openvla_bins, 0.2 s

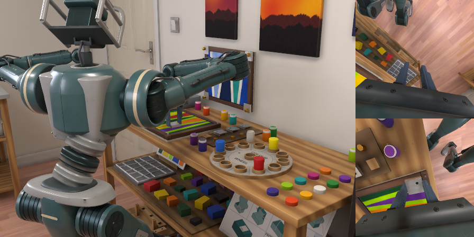R -15 15 1551, 2 96 28, -88 16 -46, 40. L -417 -69 1691, 2 96 29, -90 -11 43, 30. Base. Camera 541, -3 -96 -29

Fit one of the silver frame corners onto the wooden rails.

112 133 131 128 118 124 70 128 128 128 128 128 128 70 128 128 128
